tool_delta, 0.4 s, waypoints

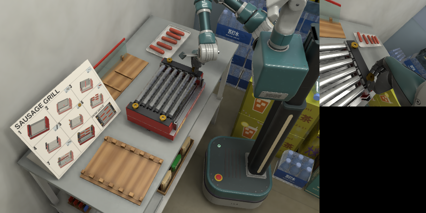R 178 1063 1054, 0 100 0, -10 0 99, 23, tips 15 29 124, 21 67 125, 4 66 125, -12 63 122, -28 65 109. Base. Camera 1196, 1 79 61, 100 -1 0

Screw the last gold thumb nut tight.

R500501500500500578481t502518494i500489497m501495498r500499500l500499500 B500500500
